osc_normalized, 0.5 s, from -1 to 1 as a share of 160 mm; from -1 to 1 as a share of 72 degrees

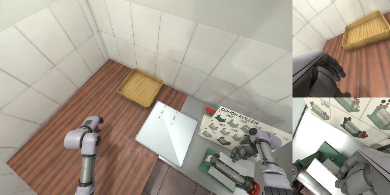R 196 -548 126, -74 58 -36, 34 -14 -93, 0, tips 16 43 123, 21 56 125, 5 54 125, -12 43 56, -28 40 51. L 390 292 218, 0 0 -100, -100 0 0, 33, tips 15 -23 124, 23 -71 126, 5 -71 126, -11 -40 66, -27 -37 59. Base. Head 0 63. Camera 223 0 939, 45 0 -89, 0 -100 0

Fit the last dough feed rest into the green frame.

[-0.005, -0.003, -0.049, 0.003, -0.005, 0.002, 1.00, -0.008, -0.002, 0.007, 0.000, -0.006, -0.006, 0.000, 0.002, 0.007, 0.000, 0.000, 0.000, 0.000, 0.000, 0.000, 0.000, 0.000, 0.000, 0.000, 0.000, 0.000, 0.31, 0.000, 0.000, 0.000, 0.000, 0.000, 0.000, 0.000, 0.000, 0.000, 0.000, 0.000, 0.000, 0.000, 0.000, 0.000, 0.000, 0.000, 0.000, 0.000, 0.000]
